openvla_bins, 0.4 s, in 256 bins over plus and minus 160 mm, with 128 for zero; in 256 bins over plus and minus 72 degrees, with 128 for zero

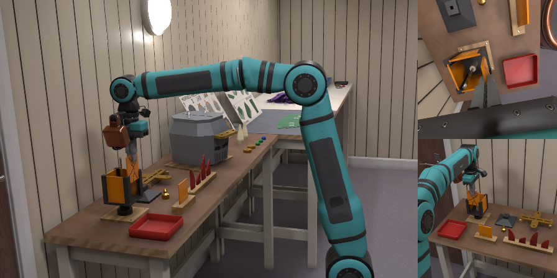R -248 60 1633, 4 97 24, 94 4 -34, 3. Camera 641, -4 -97 -24

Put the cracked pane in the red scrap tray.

134 98 109 130 126 134 0
